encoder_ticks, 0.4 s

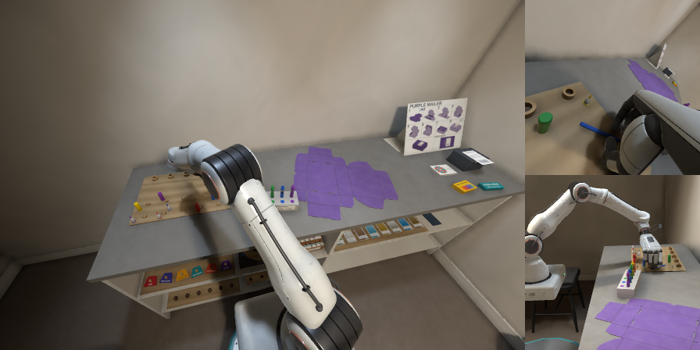R joints -28 45 77 -63 84 94, 695 183 813, 0 0 -100, 30 -95 0, 6, tips 25 47 155, 25 87 157, 9 62 105, -14 57 94, -30 55 84. Torso joints 448. Base. Camera 22 138 1519, 70 -17 -69, -24 -97 0
1732,2564,2920,1333,2998,3115,6,25,47,155,25,87,157,9,62,105,-14,57,94,-30,55,84,448,0,0,2048

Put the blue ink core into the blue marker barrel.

1732,2570,2926,1335,2984,3129,6,25,48,155,25,86,157,8,62,105,-14,57,94,-30,55,84,448,0,0,2048
